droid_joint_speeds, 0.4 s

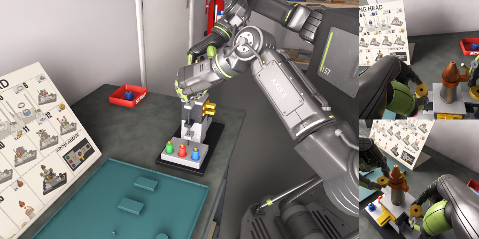R joints 113 52 -103 127 -115 59 -77, 458 -91 195, 6 47 -88, 99 -13 0, 10, tips 15 29 124, 15 64 125, 7 45 63, -10 42 56, -22 42 50. L joints 71 30 -56 110 56 -77 70, 509 4 197, -2 -47 -88, -99 14 -6, 10, tips 15 -31 124, 15 -66 125, 6 -45 63, -11 -43 56, -22 -42 51. Torso joints 324. Base. Camera 632 605 507, -13 -84 -53, -99 15 1

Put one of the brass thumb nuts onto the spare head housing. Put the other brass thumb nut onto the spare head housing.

[0.00, 0.00, 0.00, 0.00, 0.00, 0.00, 0.00, 1.00, 0.000, 0.000, 0.000, 0.000, 0.000, 0.000, 0.000, 0.000, 0.000, 0.000, 0.000, 0.000, 0.000, 0.000, 0.000, -0.01, 0.01, 0.00, 0.00, -0.01, 0.01, 0.00, 1.00, 0.000, 0.000, 0.000, 0.000, 0.000, 0.000, 0.000, 0.000, 0.000, 0.000, 0.000, 0.000, 0.000, 0.000, 0.000, 0.000, 0.000, 0.000, 0.000]
